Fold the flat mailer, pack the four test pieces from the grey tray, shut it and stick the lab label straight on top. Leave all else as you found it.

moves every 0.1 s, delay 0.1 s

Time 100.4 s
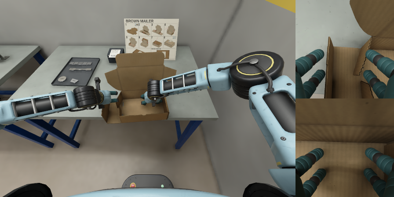C552 R504640355495590543599500513062t519461631i519539631m481539631r481461631e566549304 L447623346503580560599489509061t518539631i519461631m481460631r481539631e384561272 E500552

L489531501499500500500
L497529499
Rm500497500 L508520497500500501500
L519511493e509504513
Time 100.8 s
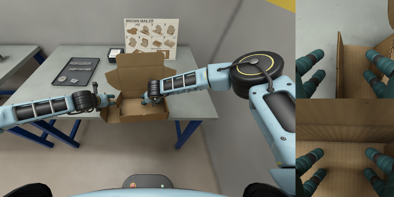C552 R504640355495590543599500513062t519461631i519539631m481539631r481461631e566549304 L441631347503580559599489509061t518539631i519461631m481460631r481539631e382563269 E500552

L527504492500500503500e512504518
L532500492500500503500
L533498496499500504500
L533498501499500505500m500501500
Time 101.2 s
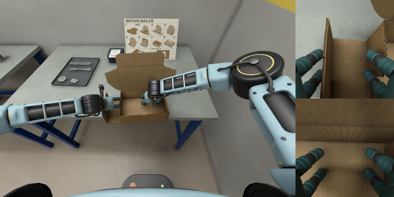C552 R504640355494590543599500513062t519461631i519539631m481539631r481461631e566549304 L449634344501581559599492509061t518539631i519461631m481460631r481539631e385565274 E500552

L532498507499500506500
L531498513500500506500
L527498518t500501500m500507500
L523498522500500503500m500509500
